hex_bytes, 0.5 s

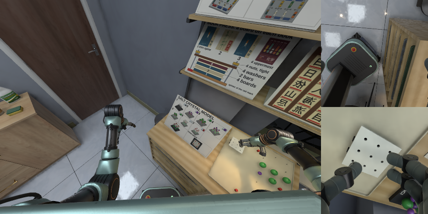R 586 732 286, -4 98 20, -99 -7 14, 31, tips 0 -25 146, 12 24 146, -12 24 146. L -233 653 334, 0 100 0, 65 0 76, 126, tips 0 75 145, 12 -74 147, -12 -74 147. Base. Camera 1619, 0 76 66, 100 0 0

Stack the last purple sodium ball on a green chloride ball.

CF24EC7E0705771502B7D8007E87FC80081780380080C7FE800800800800800800000800800800800800800800800800800800800
